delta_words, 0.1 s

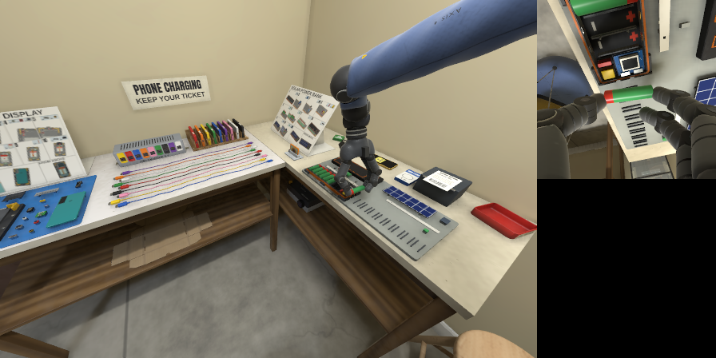R 312 409 493, 19 94 -27, 96 -13 25, 51, tips 0 -38 176, 15 43 178, -15 29 176. Camera 476, 0 60 80, 100 0 0

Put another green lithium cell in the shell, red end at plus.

R left 5 up 2 away 12 tipaway 7 cw 19 tipright 2 close 15t500509498i500486498
